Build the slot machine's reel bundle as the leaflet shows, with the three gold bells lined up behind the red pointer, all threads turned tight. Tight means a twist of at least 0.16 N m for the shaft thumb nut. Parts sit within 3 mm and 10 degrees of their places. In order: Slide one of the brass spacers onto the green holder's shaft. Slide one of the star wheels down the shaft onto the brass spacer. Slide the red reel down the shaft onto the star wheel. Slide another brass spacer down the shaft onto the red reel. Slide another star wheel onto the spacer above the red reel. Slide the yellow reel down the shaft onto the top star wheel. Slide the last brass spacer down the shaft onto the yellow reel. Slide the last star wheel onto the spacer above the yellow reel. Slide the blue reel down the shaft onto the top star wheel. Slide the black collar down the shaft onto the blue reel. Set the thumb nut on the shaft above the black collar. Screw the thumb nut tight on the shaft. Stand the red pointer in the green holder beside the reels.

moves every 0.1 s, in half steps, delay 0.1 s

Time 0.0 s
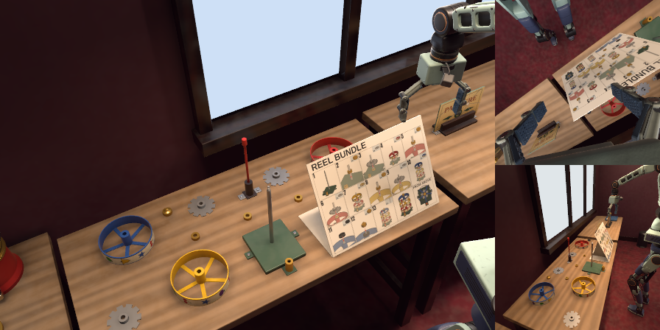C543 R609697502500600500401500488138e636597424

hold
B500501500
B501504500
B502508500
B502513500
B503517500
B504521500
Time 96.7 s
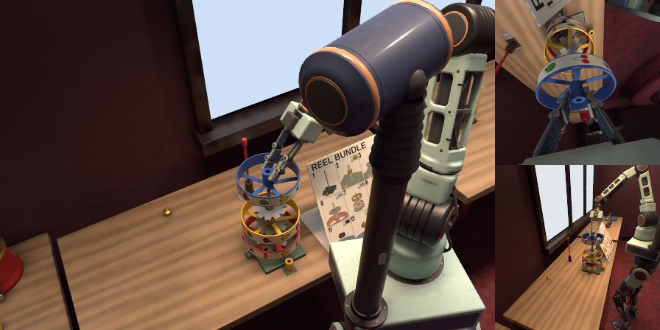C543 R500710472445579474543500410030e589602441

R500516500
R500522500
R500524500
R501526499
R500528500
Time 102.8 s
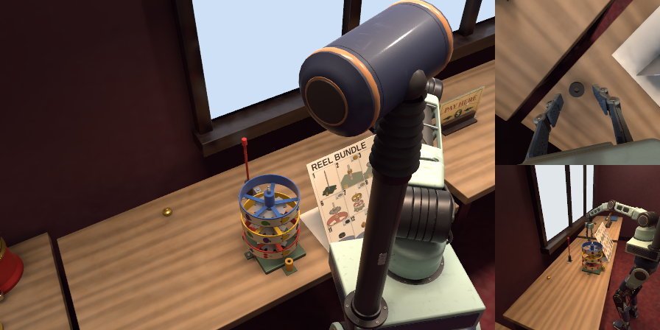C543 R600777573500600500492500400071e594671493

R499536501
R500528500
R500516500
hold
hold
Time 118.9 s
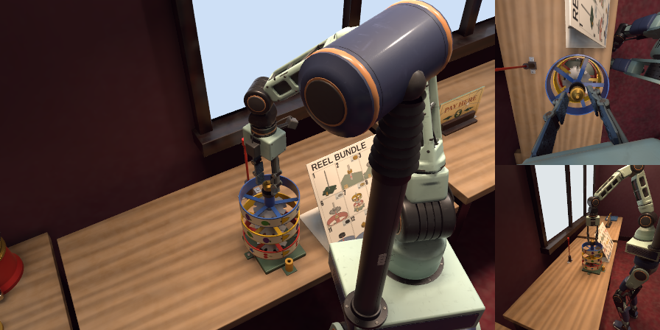C543 R497720471501600500575499433045e564602441

R500502500500396500500e522514535
R499502499500396500500
R501500501500398500500
R501500499500396500500
R501500499500404500500
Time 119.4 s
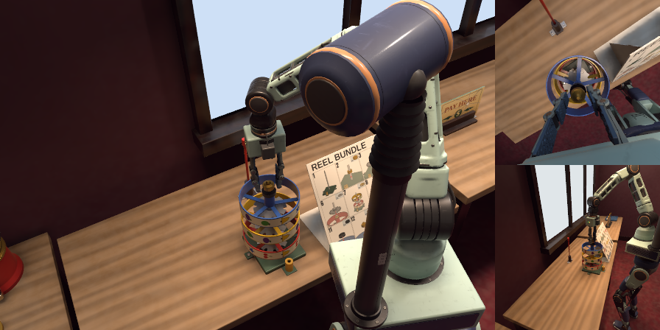C543 R497720471501600501597499526045e569605450

R500500500500442500500
hold
R500500500500498500500
R500500500500500500460
R500500500500500500460
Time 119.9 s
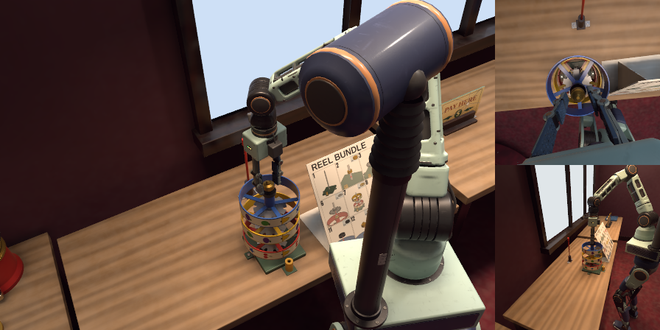C543 R497720471501600501581499559045e572608455

R500500500500500500460
R500500500500500500464
hold
hold
R499500499499508501500
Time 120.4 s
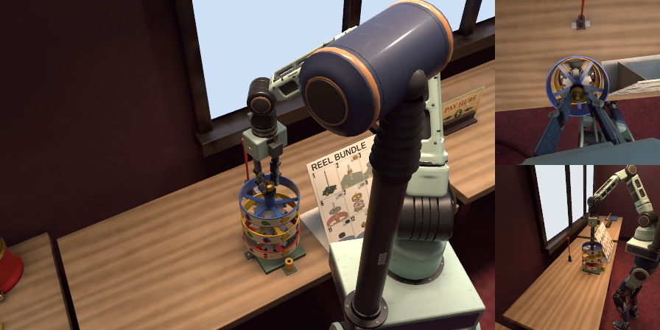C543 R497720471501600501581499559031e572608455

R499500499499548501500
R499502499500588500500
R499502499500606500500
R499502499500610500500
R499502499500610500500
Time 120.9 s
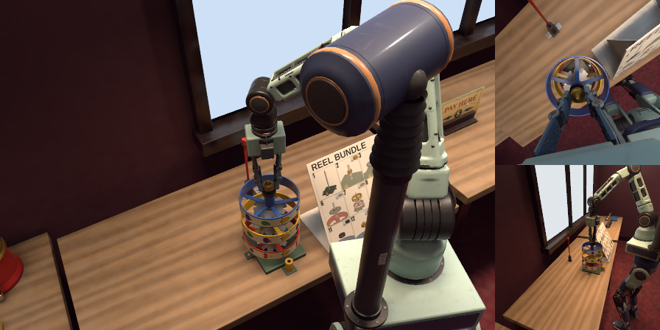C543 R497720471501600500600499497031e568605449

R499502499500608500500
R499502499500610500500
R499502499499610501500
R499502499499610501500
R497502500500608500500
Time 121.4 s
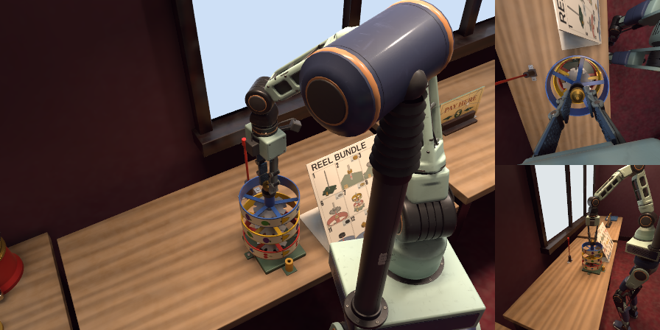C543 R497720471500600499547499412031e563601440

R496502499500608500500
R496502499500610500500
R497502500500608500500
R497502500500608500500
R497502500500608500500
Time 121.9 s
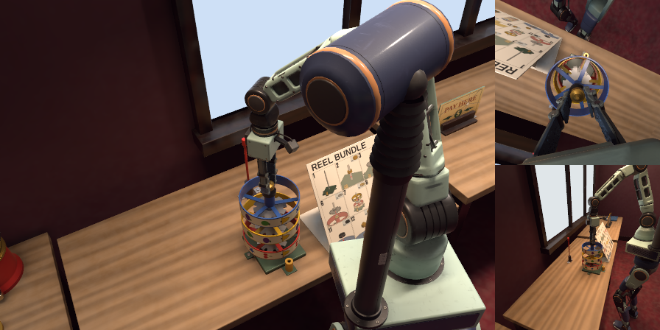C543 R497720471500600500448500415031e559600435

R497502500500608500500
R497502500501610501500
R497502500501610501500
R497502500500608500500
R497502500499608501500
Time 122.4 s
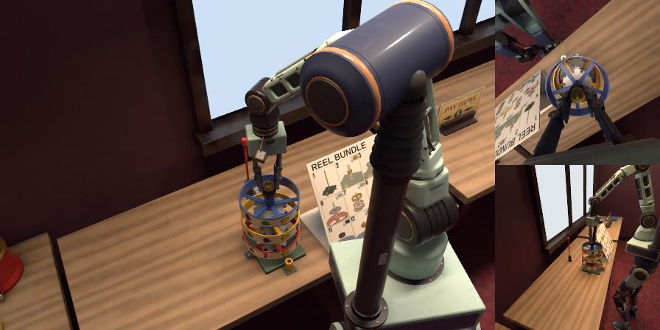C543 R497720471500600500400500502031e556599431

R497502500500610500500
R497502500500610500500
R497502500501608501500
R497502500500608500500
R497502500500608500500
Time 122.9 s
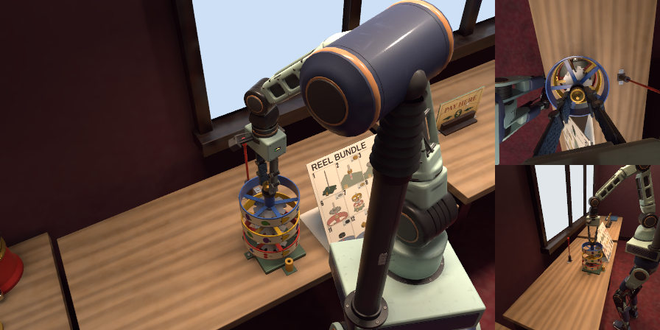C543 R497720471500600501451500587031e554599428

R497502500501600501514
R497502500501562501500
R500500500500522500500
hold
R500500500500492500500
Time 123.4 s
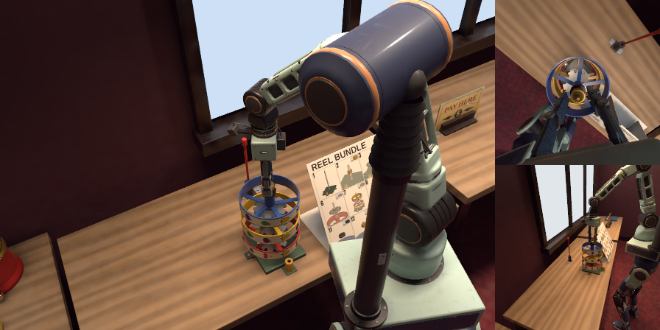C543 R497720471500600501509499600045e553598426

R500502500500454500500
R500502500500412500500e510500512
R500500500500394500500
R501498501500390500500
R500500500500390500500
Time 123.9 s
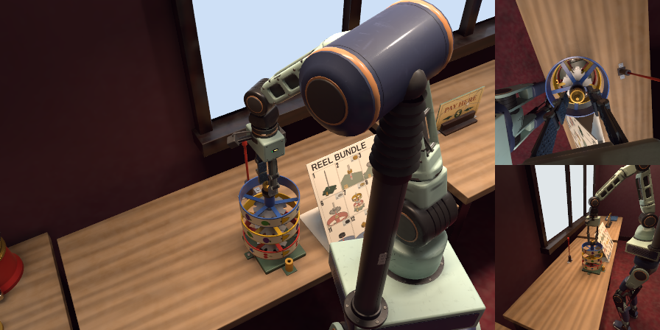C543 R497720471500600501446499584045e554598428

R500500500500390500500
R500500500500392500500
R500500500500390500500
R500500500500390500500
R500500500500392500500
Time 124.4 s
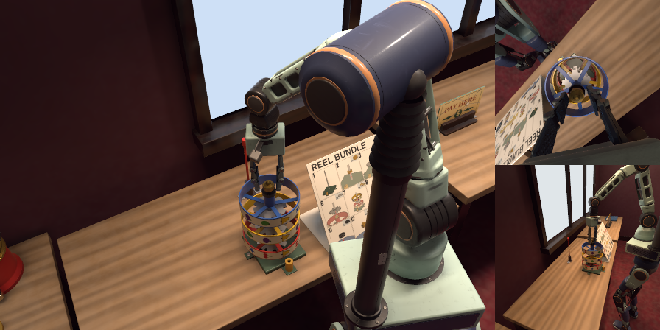C543 R497720471499600500400499495045e556599431

R500500500500392500500
R500500500500392500500
R500500500500390500500
R500500500500390500500e513504521
R500500500500390500500
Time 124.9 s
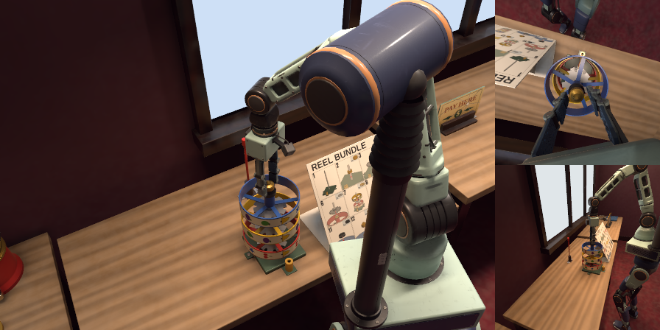C543 R497720471499600499453499412045e559599434

R500500500500390500500
R500500500500392500500
R500500500500392500500
R500500500500390500500
R500500500500390500500
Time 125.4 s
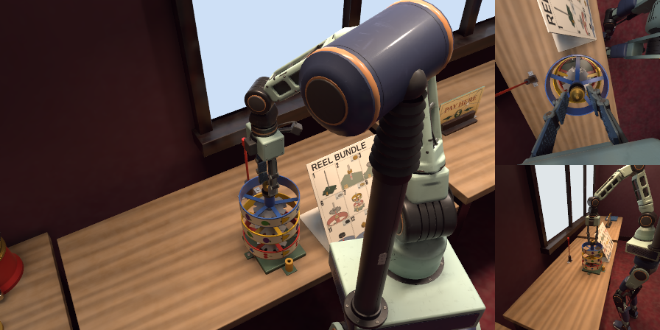C543 R497720471500600499553499415045e562601440

R500500500500392500500
R501500501500392500500e522514532
R501500501500390500500
R500502500500390500500
R499502499500390500500
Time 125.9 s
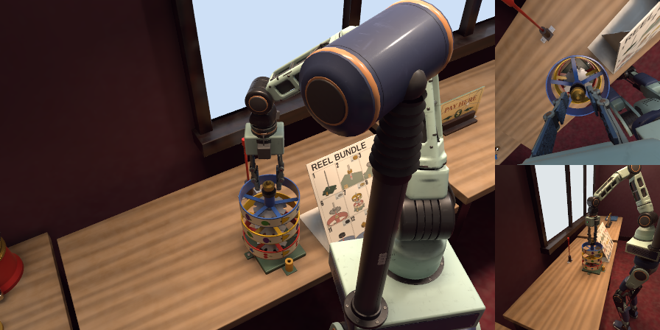C543 R497720471501600500600499503045e567604448

R500500500500398500500
R503500500500438500500
R500500500500480500500
hold
R500500500500500500460
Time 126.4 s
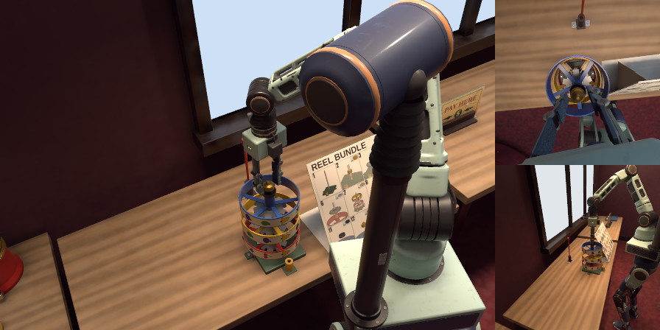C543 R497720471501600500581499559045e571608455

R501500499500500500460
R500500500500502500460
R500500500500502500465
hold
hold
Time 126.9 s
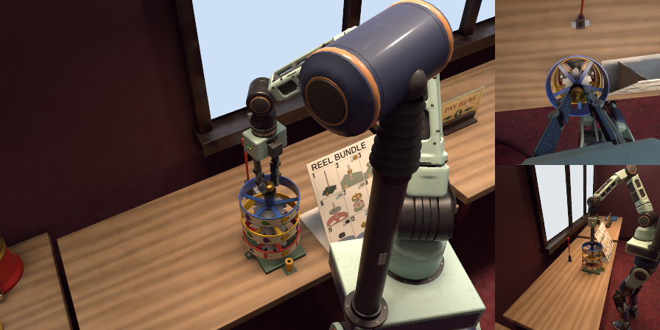C543 R497720471501600500581499558031e571608454

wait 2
R499500499500546500500
R499500499500592500500
R499500499500608500500
R499500499500608500500
R499500499501610501500
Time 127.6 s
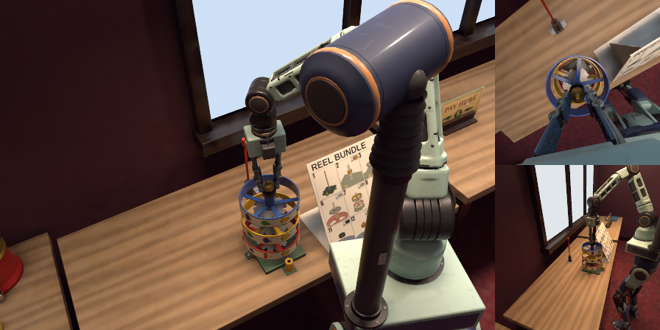C543 R497720471501600500600499507031e568605449

R499500499501608501500
R499500499500608500500
R499500499500610500500
R499500499500610500500
R499500499500610500500
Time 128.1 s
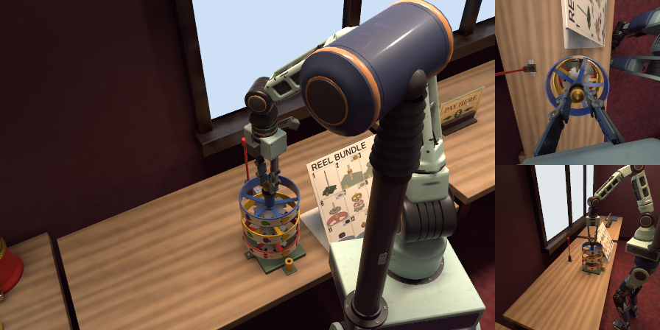C543 R497720471500600499557499418031e562601440

R497500500500610500500
R497500500500610500500
R497500500500608500500
R497500500500608500500
R497500500501610501500
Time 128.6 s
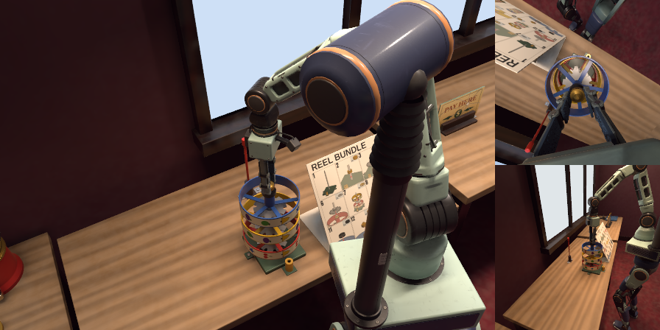C543 R497720471500600499458499409031e559600435

R497500500501608501500
R497500500500610500500
R497500500500608500500
R497500500500608500500
R497500500500610500500
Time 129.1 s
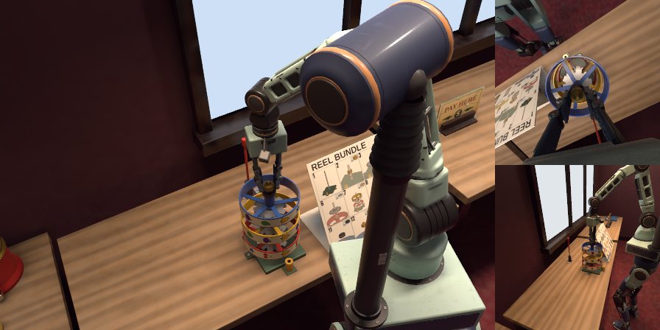C543 R497720471500600500400500491031e556599431

R497500500500610500500
R497500500500610500500
R497500500500610500500
R497500500500608500500
R497500500500608500500
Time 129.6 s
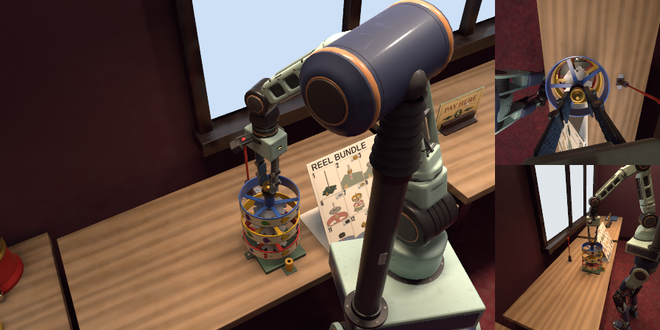C543 R497720471500600500443500582031e554598428

R497500500500600500514
R497500500500562500500
R497500500500520500500
hold
R503500500500492500500
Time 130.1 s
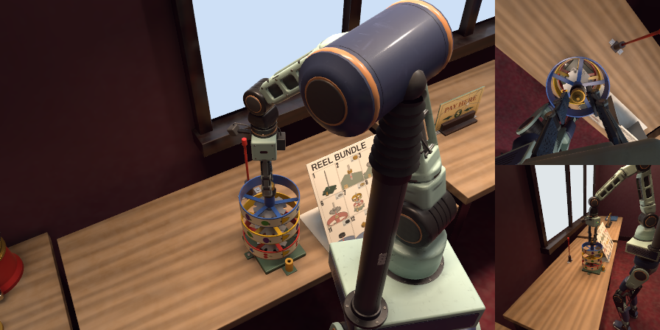C543 R497720471500600500508500600046e552598427

R501500499500454500500
R500500500500412500500e510500512
R500502500500394500500
R501500501500390500500
R500500500500390500500
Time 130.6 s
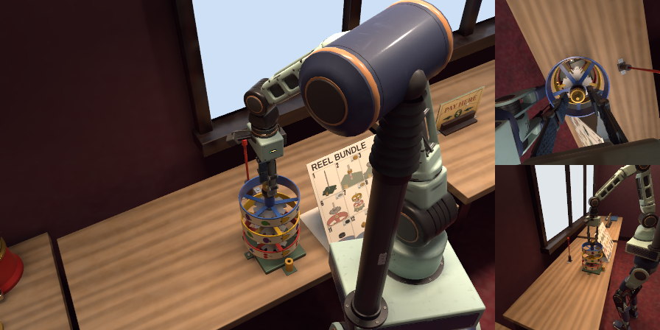C543 R497721471500600500455500589045e554598428

R500500500500392500500
R500500500500392500500
R500500500500392500500
R500500500500390500500
R500500500500392500500
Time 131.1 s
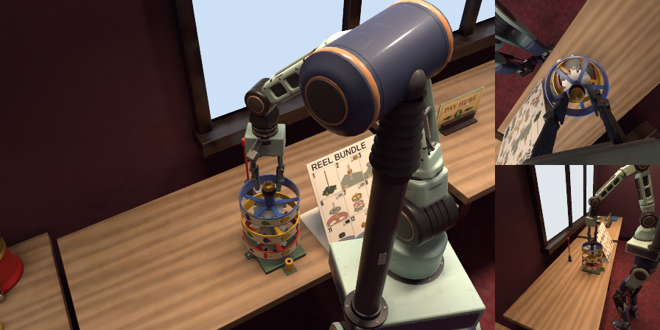C543 R497720471499600500400499505045e556599431

R500500500500390500500
R500500500500392500500
R500500500500390500500
R500500500500390500500e513506521
R500500500500390500500
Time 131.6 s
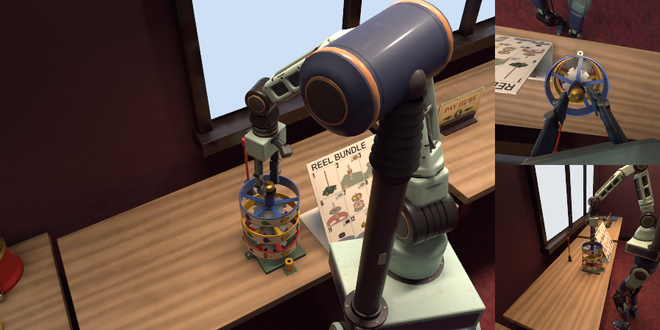C543 R497720471499600500444499417045e558599434

R500500500500392500500
R499500499500392500500
R500500500500390500500
R501500501500390500500
R500500500500390500500
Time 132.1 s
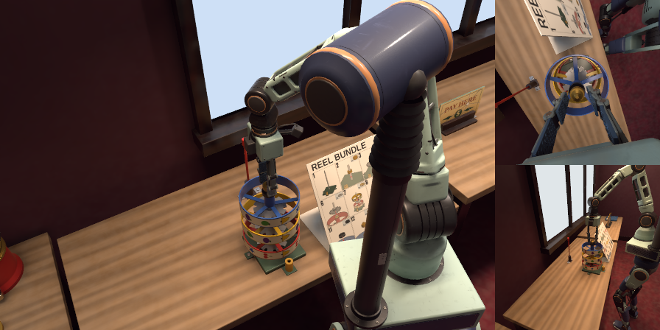C543 R497720471500600499543499410045e562601439

R500500500500390500500
R500502500500392500500e521514533
R500502500500392500500
R500500500500392500500
R500500500500390500500
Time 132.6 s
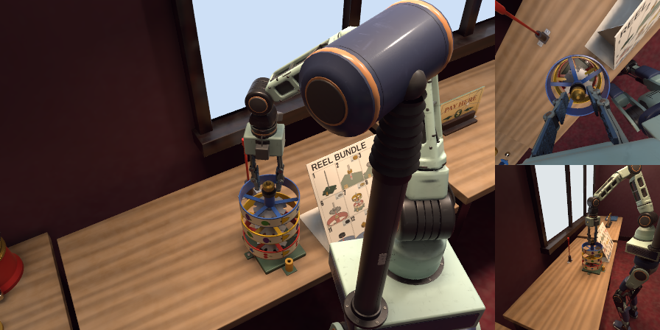C543 R497721471501600500600499492045e567604447

R500500500500398500500
R500500500500436500500
R500500500500480500500
hold
R500500500500502500460
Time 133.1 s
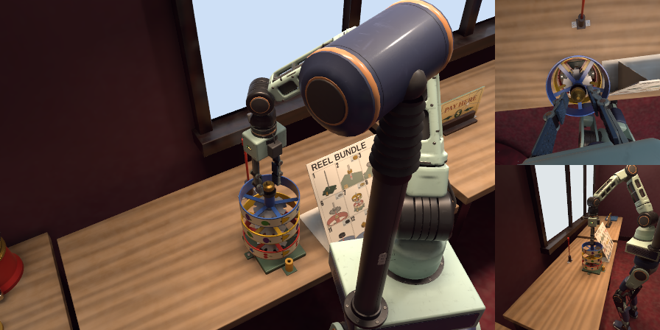C543 R497720471501600500581499559045e571608454

R500500500500502500460
R500500500500500500460
R500500500500500500465
hold
hold
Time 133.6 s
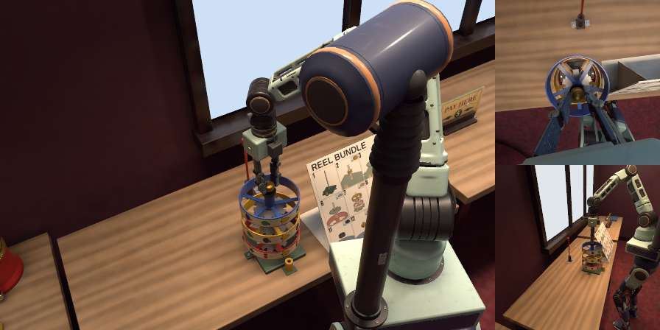C543 R497720471501600500581499558031e571608454

hold
hold
R499500499500546500500
R499500499500592500500
R499500499500608500500
R499500499501608501500
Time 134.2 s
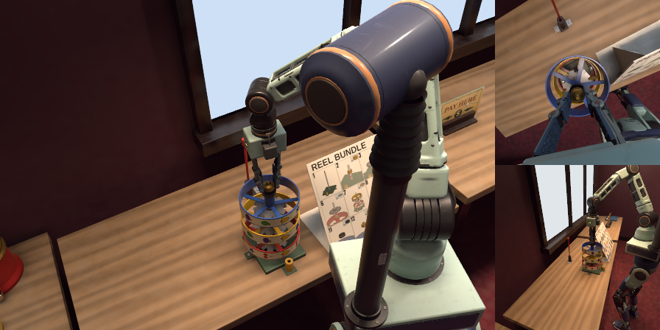C543 R497720471501600500598499518031e569606451

R499500499501612501500
R499500499500610500500
R499500499500610500500
R497500497500608500500
R497500497500608500500
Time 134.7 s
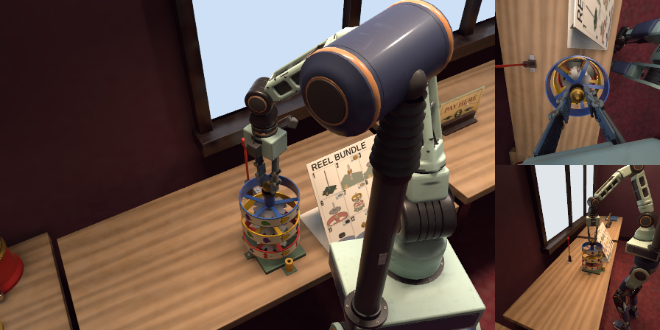C543 R497721471501600499565499424031e563602441

R497500497500610500500
R496500499500610500500
R496500499501608501500
R496500499501610501500
R496500499500608500500
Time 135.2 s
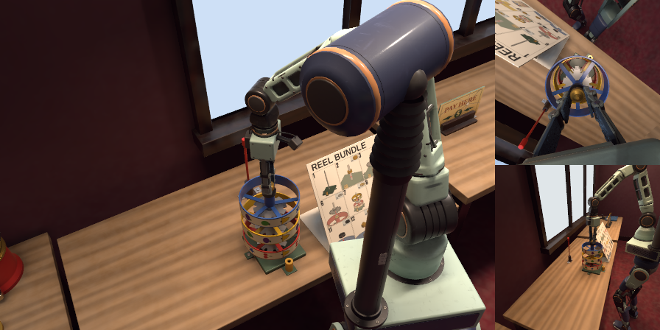C543 R497721471500600499467500406031e559600435

R497500500500610500500
R497500500501610501500
R497500500501608501500
R497500500500610500500
R497500500500610500500
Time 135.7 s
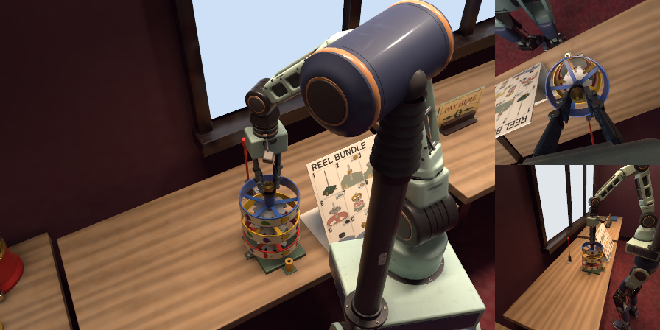C543 R497721471500600500402500481031e557599431

R497500500500610500500
R497500500500608500500
R497500500500610500500
R497500500500608500500
R497500500500610500500
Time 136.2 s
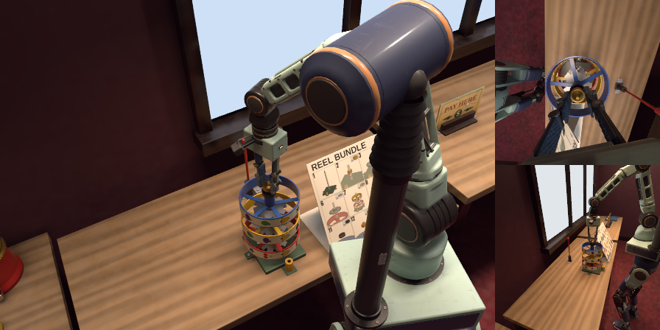C543 R497721471500600500434500575031e554599429

R497500500500610500500
R497500500500602500514
R497500500500564500500
hold
R503502500500502500500
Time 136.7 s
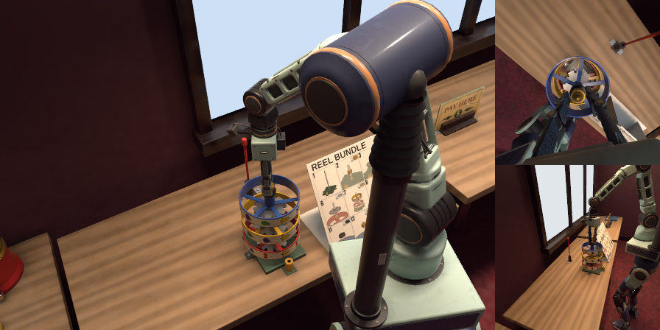C543 R496721471500600500508500600044e552599427

R503502500500492500500
R500500500500454500500
R500500500500412500500
R500500500500392500500e513500512
R500500500500392500500
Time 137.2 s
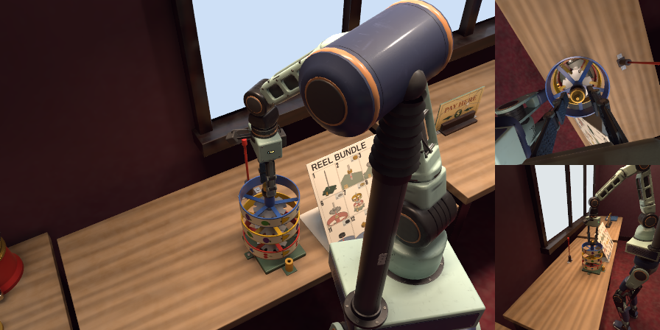C543 R497721471500600500464500593045e553599427

R501500501500392500500
R500500500500390500500
R500500500500390500500
R500500500500392500500
R500500500500390500500
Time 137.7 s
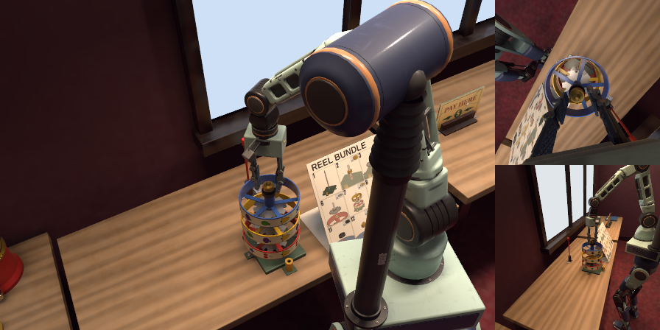C543 R497721471500600500401500517045e555599430

R500500500500390500500
R500500500500390500500
R500500500500392500500
R500500500500392500500
R500500500500392500500
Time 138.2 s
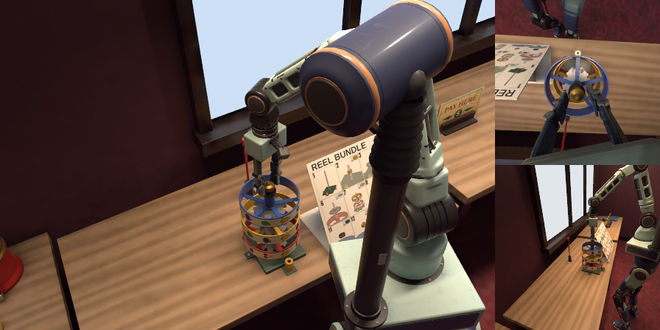C543 R497721471499600500436499423045e558599433

R500500500500390500500e515504522
R500500500500392500500
R500500500500390500500
R500500500500390500500
R500500500500392500500
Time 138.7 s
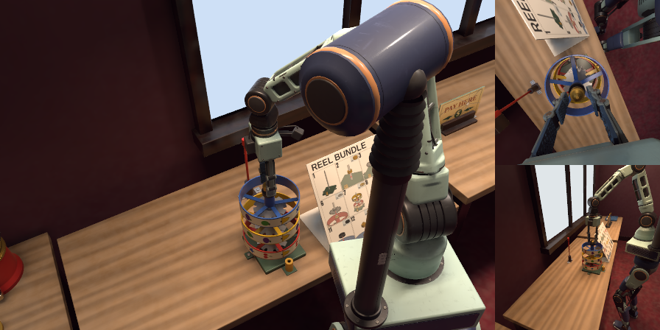C543 R497721471500600499534499406045e561600438

R500500500500392500500
R500500500500390500500
R500502500500392500500
R501502501500392500500e522514535
R500500500500392500500
